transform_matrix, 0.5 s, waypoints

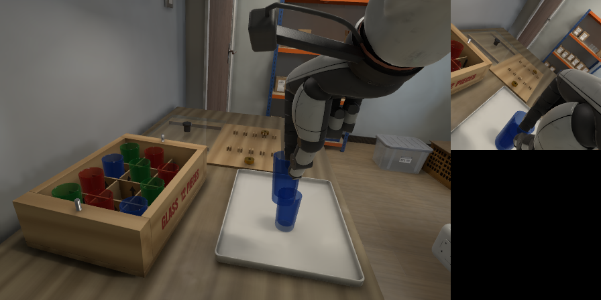R 501 -68 195, 0 -17 -99, -1 -99 17, 0, tips 21 57 176, 23 76 178, 9 63 90, -14 59 81, -31 59 73. Base. Camera 626 284 376, -5 -91 -42, -100 3 6
matrix: 1.000 -0.013 -0.004 0.501 -0.014 -0.986 -0.167 -0.068 -0.002 0.167 -0.986 0.195; gripper: 0.000; thumb: 0.021 0.057 0.176; index: 0.023 0.076 0.178; middle: 0.009 0.063 0.090; ring: -0.014 0.059 0.081; little: -0.031 0.059 0.073
base: 0.000 0.000 0.000

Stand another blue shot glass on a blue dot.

matrix: 0.962 0.262 0.071 0.626 0.270 -0.947 -0.172 -0.107 0.022 0.185 -0.983 0.195; thumb: 0.023 0.070 0.172; index: 0.025 0.064 0.174; middle: 0.009 0.064 0.089; ring: -0.015 0.060 0.080; little: -0.031 0.059 0.072
